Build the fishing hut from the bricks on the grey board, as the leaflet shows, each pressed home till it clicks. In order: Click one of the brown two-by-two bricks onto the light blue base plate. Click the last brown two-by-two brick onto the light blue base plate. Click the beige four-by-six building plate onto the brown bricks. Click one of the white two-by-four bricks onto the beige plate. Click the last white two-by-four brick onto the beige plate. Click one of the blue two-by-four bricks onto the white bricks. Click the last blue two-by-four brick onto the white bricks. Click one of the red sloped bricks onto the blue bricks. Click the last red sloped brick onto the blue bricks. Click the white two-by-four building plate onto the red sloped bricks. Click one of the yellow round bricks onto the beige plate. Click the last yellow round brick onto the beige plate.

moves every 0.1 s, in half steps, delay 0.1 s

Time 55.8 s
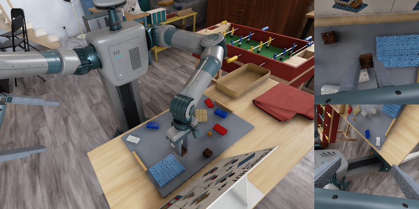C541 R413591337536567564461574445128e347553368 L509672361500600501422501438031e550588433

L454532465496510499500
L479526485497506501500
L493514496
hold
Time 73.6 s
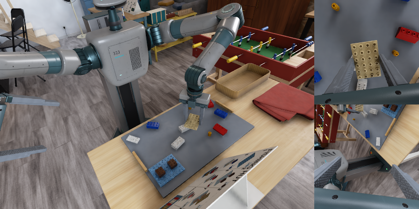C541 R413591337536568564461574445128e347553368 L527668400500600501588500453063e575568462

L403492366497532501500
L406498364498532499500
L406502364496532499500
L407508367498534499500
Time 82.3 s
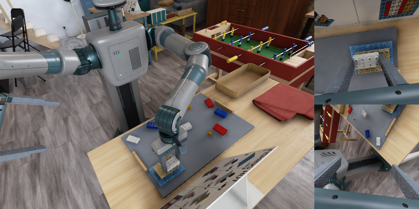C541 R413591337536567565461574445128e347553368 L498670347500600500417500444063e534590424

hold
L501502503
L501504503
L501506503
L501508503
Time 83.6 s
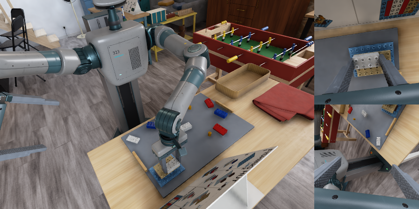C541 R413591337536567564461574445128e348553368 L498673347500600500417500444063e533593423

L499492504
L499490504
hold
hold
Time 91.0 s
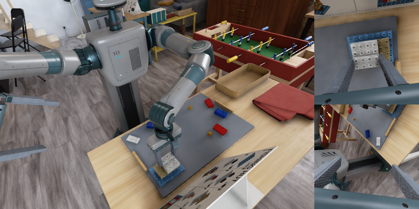C541 R413591337536567565461574445128e348553368 L493672354500600500417500444063e538590425

L501528503
L501536503
L501536503
L501528503
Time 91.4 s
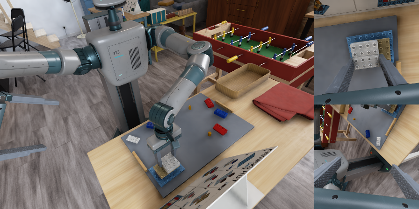C541 R413590337536567564461574445128e348553368 L493673354500600500417500444063e537591425

L501512503e496504499
L501494504e496490499
L501490504
hold
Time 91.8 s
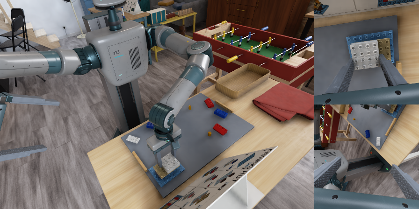C541 R413591337536567565461574445128e348553368 L493673354500600500417500444063e537590425

hold
hold
L499494504
hold
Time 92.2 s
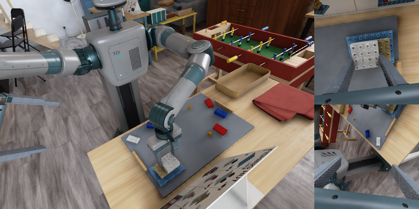C541 R413591337536567565461574445128e347553368 L493672354500600500417500444063e537589425

hold
hold
L499502502
L501504503500500500510
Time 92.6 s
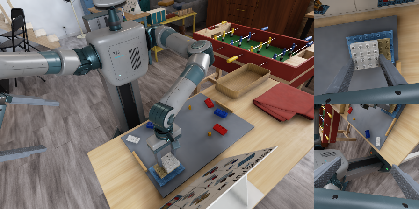C541 R413591337536567565461574445128e347553368 L493672354500600500417500444063e537589425

L501504503
L501502503
hold
L499496504
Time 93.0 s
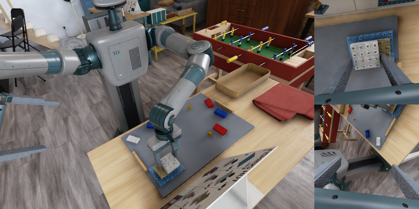C541 R413591337536567565461574445128e347553368 L493673354500600500417500444073e537590425

L499476504
L495456511500496500500
L477440539500478500500
L454440574500460500500
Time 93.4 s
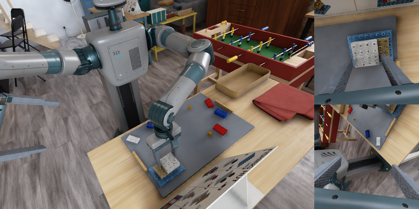C541 R413591337536567565461574445128e347553368 L493669354500600500418500443073e537588425

L439452609500450500500
L434468632500448500492
L440484647500450500500e535452530
L448496656499454502483e533456529
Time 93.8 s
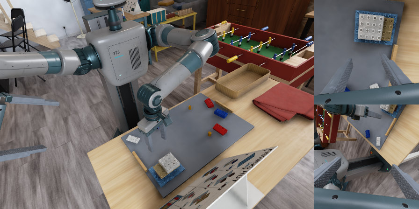C541 R413591337536567565461574445128e347553368 L483662370501600500436500423064e542579429

L463508662501454503500e533466529
L475518664501454503490e535474530
L488532655504452501500e534488525
L497544639504452501500e531498520
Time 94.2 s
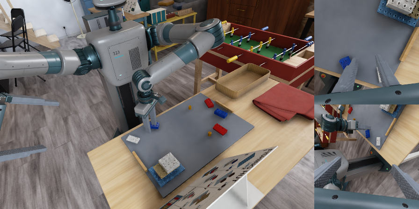C541 R413591337536567565461574445128e348553368 L477664395500600499458499409046e548572434

L503552606504462501500
L503550570502474501500
L501536536502486501500
L501520517
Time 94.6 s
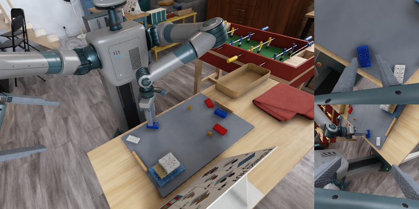C541 R413591337536567565461574445128e348553368 L477672411500600500477500403046e551572437

hold
hold
hold
hold
L501512503
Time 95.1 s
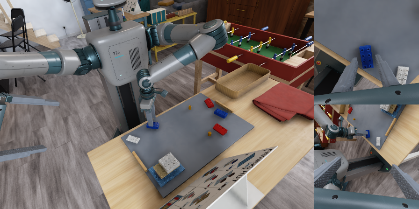C541 R413591337536567565461574445128e348553368 L477673412500600500479500402046e552574437

L501524503
L499536502
L499536502
L499530502
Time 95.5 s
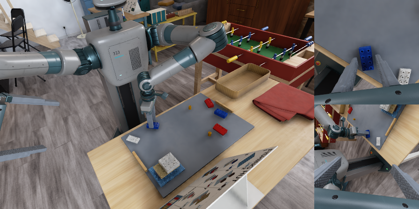C541 R413591337536567565461574445128e348553368 L477677412500600500479500402046e552576436

L501520503
hold
hold
hold
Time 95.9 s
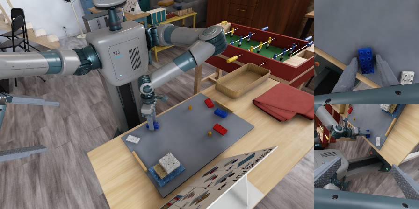C541 R413591337536567565461574445128e348553368 L477681412500600500478500402046e551579435

L501498503500500500473
hold
hold
hold
hold
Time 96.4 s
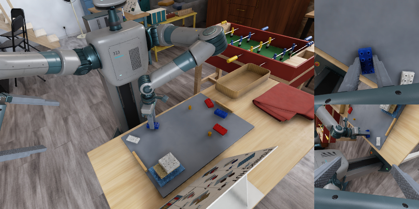C541 R413591337536567565461574445128e348553368 L477681412500600500478500402031e551579435

hold
L501478498500506500500
L502458486500514500500
L510438453500528500500
L520432416499538502500
L528436383499544502500e492482500
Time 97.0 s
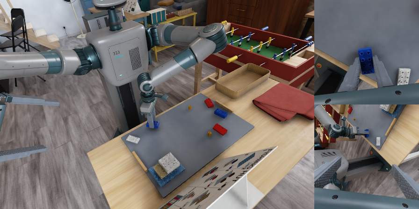C541 R413591337536567565461574445128e348553368 L477676410500600500472500404031e552577436

L532446363498544499500
L535456352498544499500
L535466347498542499500
L538474344498542499500
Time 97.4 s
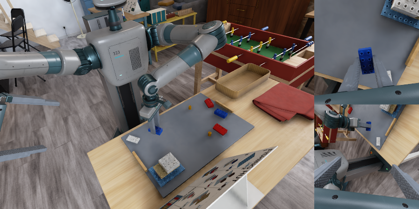C541 R413591337536567565461574445128e348553368 L482667389500600501450501414031e550575435

L538482344496542499500
L536490350496544499500
L534498362496546499500
L527510393496540499500
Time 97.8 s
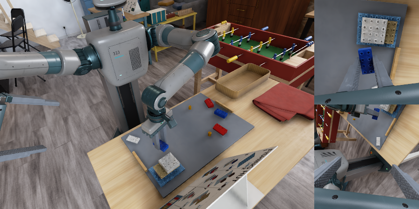C541 R413591337536567564461574445128e348553368 L488663364499600501431501428031e541580429

L519518426496532499500
L510516461
hold
hold
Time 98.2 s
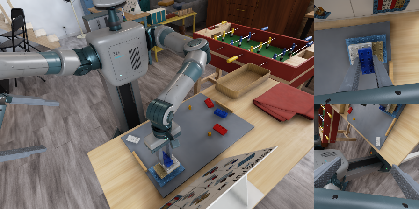C541 R413591337536567565461574445128e347553368 L492665349499600501418500442031e533587424

hold
hold
L501502503500502500500
L502506501
L502508501
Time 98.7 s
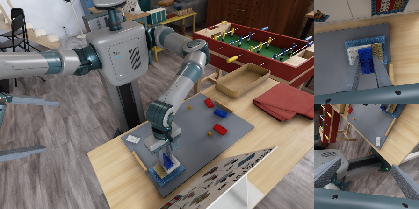C541 R413591337536567565461574445128e347553368 L492666348500600500417500444031e532587423

L499508502
L499512502
L499518504
L501528504
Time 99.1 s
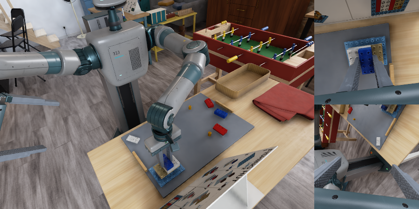C541 R413591337536567565461574445128e348553368 L492667348500600500417500444031e532588423

L501536504
L501536504
L501528504
L501512504
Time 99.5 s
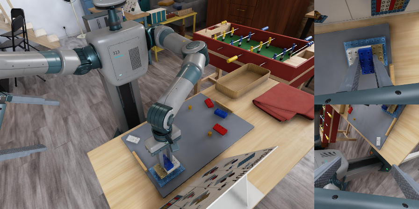C541 R413591337536567564461574445128e348553368 L492668348500600499417500444031e532589423

L501496504
L501492504
hold
hold
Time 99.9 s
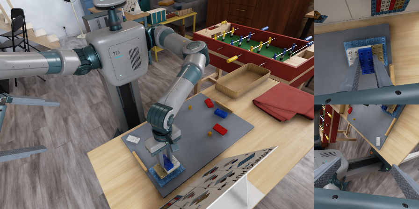C541 R413591337536567565461574445128e348553368 L492668348500600500417500444031e532589423

hold
hold
hold
hold
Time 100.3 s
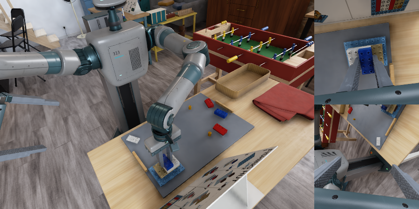C541 R413591337536567564461574445128e347553368 L492668348500600500417500444031e532588423

L501500503
L499502502500500500510
L499504502
hold
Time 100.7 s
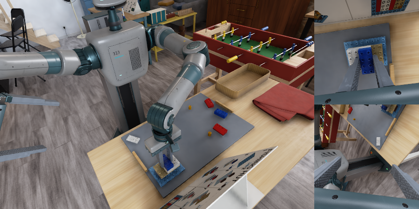C541 R413591337536567565461574445128e348553368 L492668348500600500417500444041e532588423

L501500504
L501494504
L501474504
L503452505500496500500
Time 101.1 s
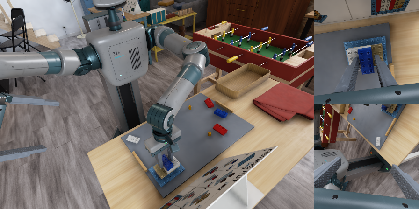C541 R413591337536567565461574445128e348553368 L492668348500600500417500444041e532589423

L514434515500480500500e508456509
L529430530500460500500
L559442560500438500500
L586458587500424500500
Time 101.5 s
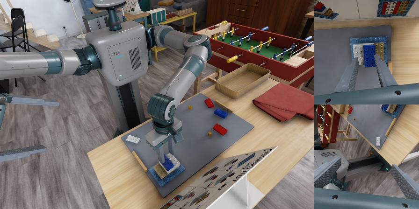C541 R413591337536567565461574445128e348553368 L495658350500600500425500434041e534582425

L609476607500422500500
L619486616500426500500
L620494619502432501500
L620498621501436503500e616476607
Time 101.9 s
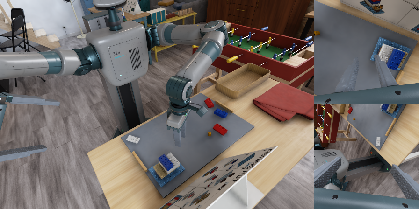C541 R413591337536567565461574445128e348553368 L512655367501600499459500409041e553575437

L622502621501440503500
L622506621502442501500
L622510621502442501500
L622514621502442501513e586498623
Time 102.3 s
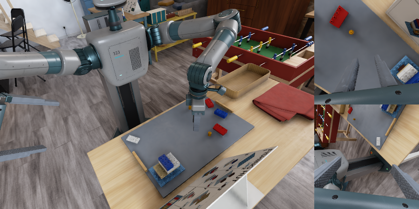C541 R413591337536567565461574445128e347553368 L531655386500600499491499400041e571571456

L622518619502440501500e578502627
L620522619502440501512e571508629
L618530618502436501500e563516628
L615538615502432501512
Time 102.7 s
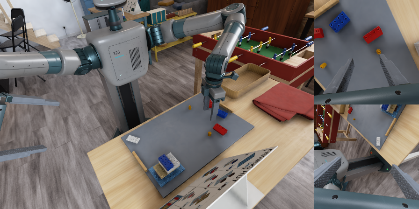C541 R413591337536567565461574445128e347553368 L550658405500600499525499403066e585571477

L609550609500426500500
L596562597500424500500
L571566574503442499500
L544560547503464499500
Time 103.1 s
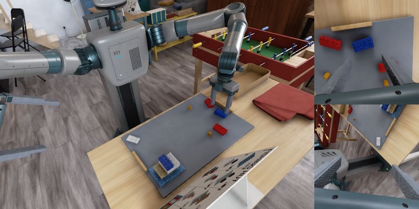C541 R413591337536567565461574445128e348553368 L567667422499600499561500421078e593575498

L522542524
hold
hold
hold
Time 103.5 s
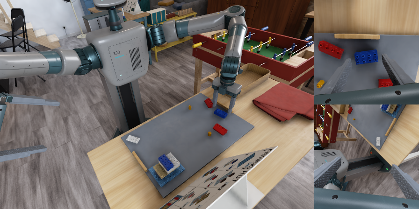C541 R413591337536567565461574445128e348553368 L571673426500600500569500428078e595580503

hold
L499512502
L499524502e499506489
L499536502
L499538502
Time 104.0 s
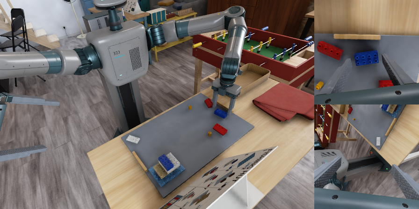C541 R413591337536567565461574445128e348553368 L571676426500600500569500428078e595580503

L499530502
L499518502
L500508500
hold
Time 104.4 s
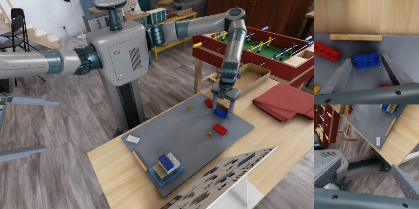C541 R413591337536567565461574445128e348553368 L571680426500600501569500428078e595582501

hold
L501500503498500499472
hold
hold
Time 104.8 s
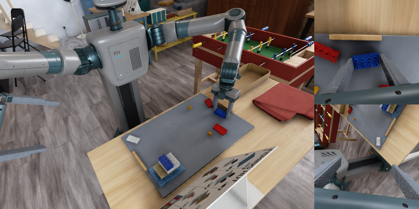C541 R413591337536567565461574445128e348553368 L571681425500600500569500428063e595583501

hold
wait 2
L491478495
L480456483500502500500
L453440456500504500500
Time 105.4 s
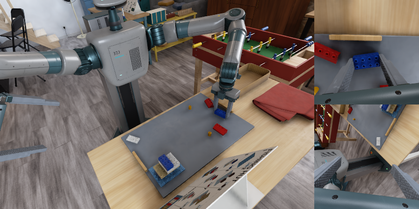C541 R413591337536567565461574445128e348553368 L571681426500600500569500428063e596583502

L424438428500506500500e470464413
L400444404502508501500e456464380
L386454389500508500500e444468363
L379462383499508502500e433476358
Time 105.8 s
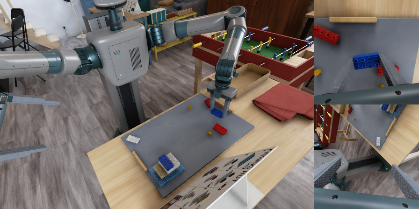C541 R413591337536567564461574445128e348553368 L562671416500600500567500426063e592577491

L375470382497508501500
L375474382497508501500
L375480382497508501500
L376482380498508499500
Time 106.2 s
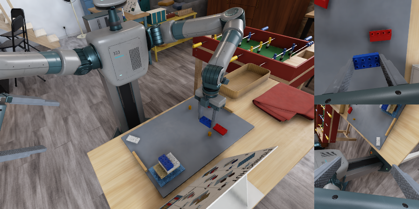C541 R413591337536567565461574445128e348553368 L542666396500600500564500423063e581573468

L374486379498508499500e391508372
L374488379498508499500e381510377
L373492381497510501500e375518384
L378498385497510501500
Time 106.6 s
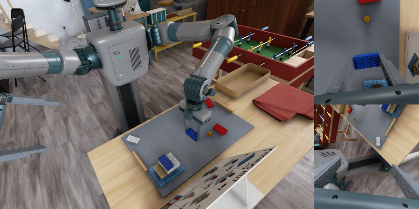C541 R413591337536567565461574445128e347553368 L522664376500600501561500420063e564574447

L389502392497508501500
L411510416498506499500
L437516441498506499500
L466514469
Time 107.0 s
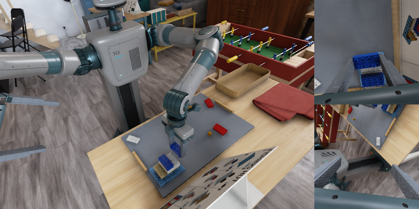C541 R413591337536567565461574445128e347553368 L504664358500600501557501418063e544579431

hold
hold
hold
hold
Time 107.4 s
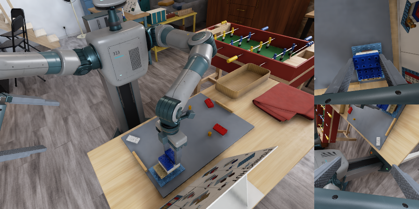C541 R413591337536567565461574445128e348553368 L499666353500600500555500417063e539581427

hold
L499500497
L497502495
hold
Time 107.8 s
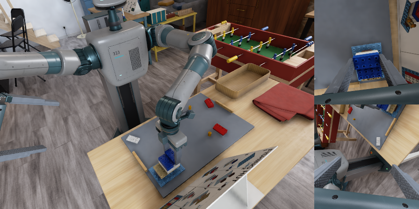C541 R413591337536567565461574445128e347553368 L499666353500600500555500417063e539581427

L499502497498498499500
L502504501
L501506503
L501514503
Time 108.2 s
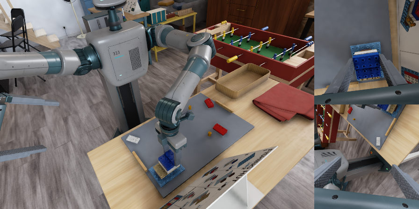C541 R413591337536567565461574445128e347553368 L499667352500600500556500417063e538582427

L501520503
L501530503
L501538503
L501536503
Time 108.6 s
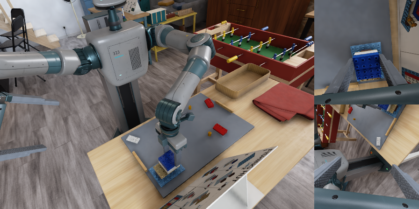C541 R413591337536567564461574445128e348553368 L499668352500600500556500417063e538583426

L501530503
L501512503
L501496503
L501492503
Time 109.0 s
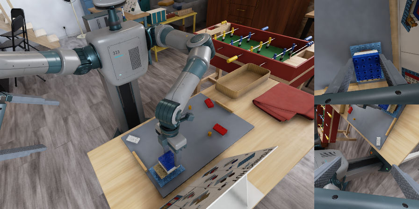C541 R413591337536567564461574445128e348553368 L499668352500600499556499417063e538583426

hold
hold
L498492506
hold
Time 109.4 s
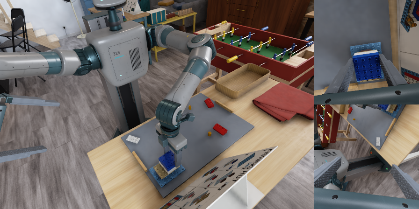C541 R413591337536567565461574445128e348553368 L499668352500600500556500417063e538583427

hold
hold
L501500503
L501504503500500500510
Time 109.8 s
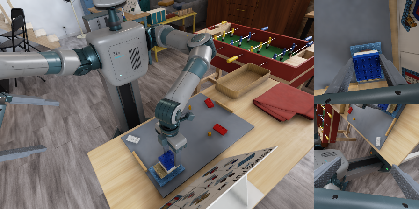C541 R413591337536567565461574445128e347553368 L499668352500600500556500417063e538582427

hold
hold
hold
L501496503
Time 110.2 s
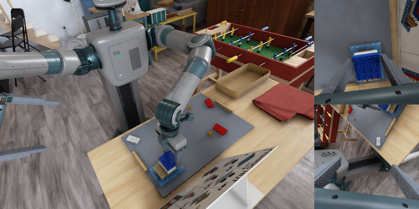C541 R413591337536567565461574445128e347553368 L499668352500600500556500417073e538583427

L501476504499498502500
L504456508499492502500
L515448519500466500500
L531452535500436500500
L551460553500414500500e549450538
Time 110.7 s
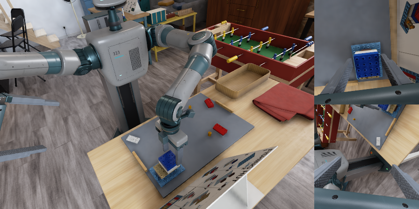C541 R413591337536567565461574445128e347553368 L500664353500600500560500420073e539580428

L568466571500404500500
L582472592500400500500
L592478608500400500500
L599482621502402501500
